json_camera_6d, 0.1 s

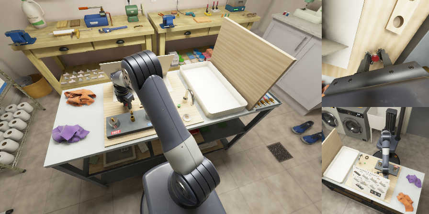R -213 -8 841, 0 62 78, 81 46 -37, 34. Base. Head -17 52. Camera 682, 0 -62 -79
{"arm": {"position": [-0.213, -0.008, 0.841], "rotation": [0.585, -0.633, 0.507, 0.811, 0.457, -0.365], "gripper": 0.034}, "base": [0.000, 0.000, 0.000], "head": [-0.300, 0.902]}

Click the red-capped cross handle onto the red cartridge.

{"arm": {"position": [-0.213, -0.008, 0.841], "rotation": [0.585, -0.633, 0.506, 0.811, 0.458, -0.365], "gripper": 0.022}, "base": [0.000, 0.000, 0.001], "head": [-0.300, 0.902]}
